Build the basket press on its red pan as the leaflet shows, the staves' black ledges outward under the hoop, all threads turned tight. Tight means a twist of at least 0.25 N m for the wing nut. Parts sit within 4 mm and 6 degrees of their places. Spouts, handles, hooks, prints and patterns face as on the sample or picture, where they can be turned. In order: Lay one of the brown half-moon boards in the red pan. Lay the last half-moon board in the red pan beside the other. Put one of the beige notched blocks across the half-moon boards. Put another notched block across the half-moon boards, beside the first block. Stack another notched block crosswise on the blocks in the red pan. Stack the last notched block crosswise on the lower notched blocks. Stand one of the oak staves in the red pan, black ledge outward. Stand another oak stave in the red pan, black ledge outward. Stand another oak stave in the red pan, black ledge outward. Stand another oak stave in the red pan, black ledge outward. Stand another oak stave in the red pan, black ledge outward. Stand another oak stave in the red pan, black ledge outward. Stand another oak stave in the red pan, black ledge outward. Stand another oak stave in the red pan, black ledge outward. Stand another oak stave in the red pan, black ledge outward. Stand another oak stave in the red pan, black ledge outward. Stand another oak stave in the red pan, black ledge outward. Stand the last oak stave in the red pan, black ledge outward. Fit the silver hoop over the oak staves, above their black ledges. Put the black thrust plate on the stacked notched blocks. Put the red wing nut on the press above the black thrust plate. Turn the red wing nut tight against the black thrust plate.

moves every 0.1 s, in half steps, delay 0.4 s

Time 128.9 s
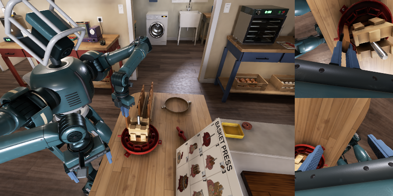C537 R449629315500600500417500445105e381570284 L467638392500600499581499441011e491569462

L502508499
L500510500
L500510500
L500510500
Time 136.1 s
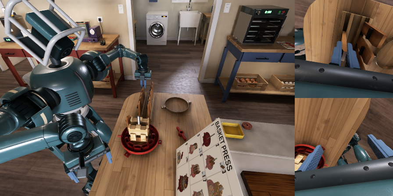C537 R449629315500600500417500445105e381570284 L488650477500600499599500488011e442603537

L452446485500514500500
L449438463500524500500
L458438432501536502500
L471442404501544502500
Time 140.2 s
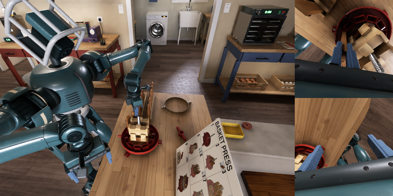C537 R449629315500600500417500445105e381570284 L480644401500600500541500409011e493576474

L500504500
L500504500
hold
hold
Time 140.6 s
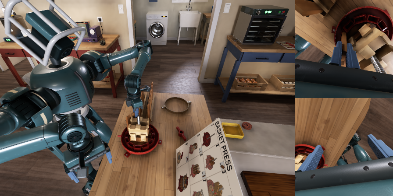C537 R449629315500600500417500445105e381570284 L480646400499600500541500409011e493578473

L500500500
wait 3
L500500500500500500510
L500500500500500500505
hold
hold
L500496500
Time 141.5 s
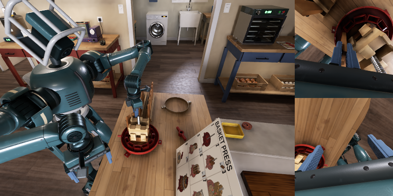C537 R449629315500600500417500445105e381570284 L479646400500600500540500409011e493578473

L500488500
L500478500
L500466500
L501460504
L502464512500498500500
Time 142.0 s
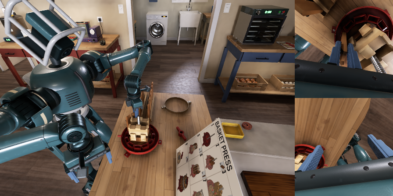C537 R449629315500600500417500445105e381570284 L479645400500600500540501409016e493578473

L504474524500494500500
L505482539500488500500
L506486553500480500518
L508490571500466500500
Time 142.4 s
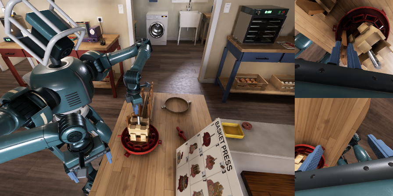C537 R449629315500600500417500445105e381570284 L480639401500600500540500409016e492575474

L511494587500452500500e467504588
L514498601500440500500e454510600
L513502612500434500500e441524611
L513506618502432499500
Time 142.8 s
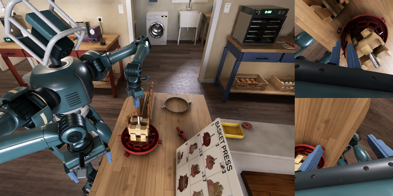C537 R449629315500600500417500445105e381570284 L480634409500600500549500413018e490574484

L514508614502434499500
L512512604502442499500
L511516594502452499500
L508520580502470499500
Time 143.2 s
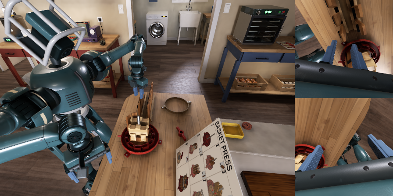C537 R449629315500600500417500445105e381570284 L483633431500600499581500441034e480577506

L506524561503486501500
L504522537
L503518516500498500500
hold
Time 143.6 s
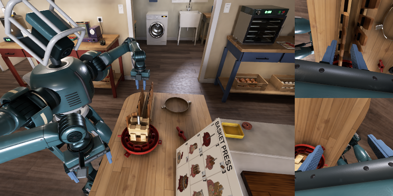C537 R449629315500600500417500445105e381570284 L486636454500600499598500482034e464588526

hold
hold
hold
L500508500
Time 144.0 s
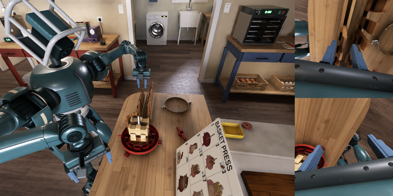C537 R449629315500600500417500445105e381570284 L487641463500600499599500489034e456594531

L498518501501500497500
L498532501
L501542502
L501536502
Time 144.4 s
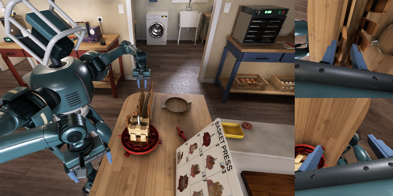C537 R449629315500600500417500445105e381570284 L487641463500600499599500489034e456594531

L500524500
L499512498
hold
hold
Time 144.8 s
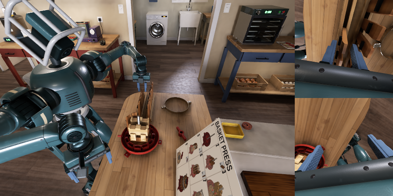C537 R449629315500600500417500445105e381570284 L487648463501600500599499489034e455595531

L498500501500500500466
hold
hold
hold
hold
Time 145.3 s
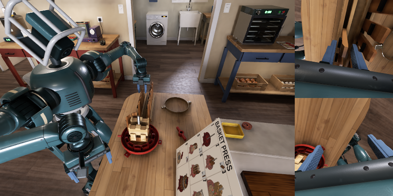C537 R449629315500600500417500445105e381570284 L487651463501600500599499489034e455596531

hold
hold
hold
L503486501
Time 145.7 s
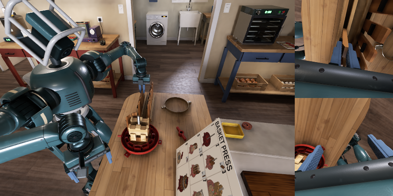C537 R449629315500600500417500445105e381570284 L487651463501600500599499489012e455596532

L503474501
L498466501
L491464503
L477458506
L463452504
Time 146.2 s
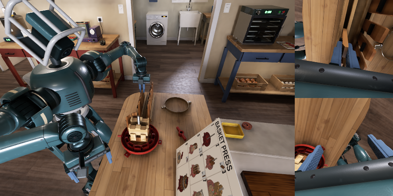C537 R449629315500600500417500445105e381570284 L487649463500600500599500489011e455596532

L459434491500502500500
L462418475500506500500
L479414450501524502500e552438465
L498418427501546502500e572418444
